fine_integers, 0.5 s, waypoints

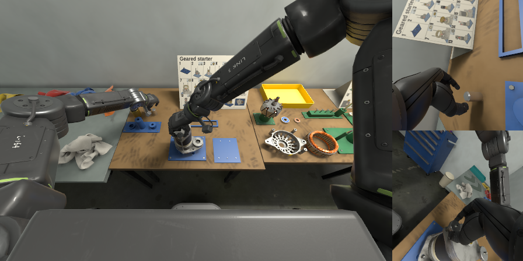R 384 61 209, 0 0 -100, -3 100 0, 12, tips 11 21 104, 13 55 105, 6 36 55, -8 33 50, -18 33 45. L 665 252 67, 23 29 -93, -79 62 0, 21, tips 13 -16 104, 13 -63 106, 5 -37 63, -8 -34 56, -18 -33 50. Base. Head 0 56. Camera 125 0 628, 56 0 -83, 0 -100 0
38418,6141,20896,-442,31403,50,1199,1126,2103,10440,1321,5487,10524,570,3637,5545,-783,3346,5036,-1752,3308,4525,66502,25165,6726,-12193,25040,2325,2096,1260,-1625,10411,1283,-6275,10565,548,-3688,6271,-846,-3425,5580,-1819,-3268,5040,0,0,0,3,9784

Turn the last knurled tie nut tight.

38584,6160,20873,15690,27176,41,0,1534,3547,10043,1416,4330,10174,569,3686,5341,-880,3445,4743,-1758,3405,4370,66525,25217,6697,-12197,25044,2319,2055,1248,-1611,10379,1283,-6259,10567,547,-3688,6299,-849,-3426,5592,-1801,-3270,5044,12,16,1,12,9760
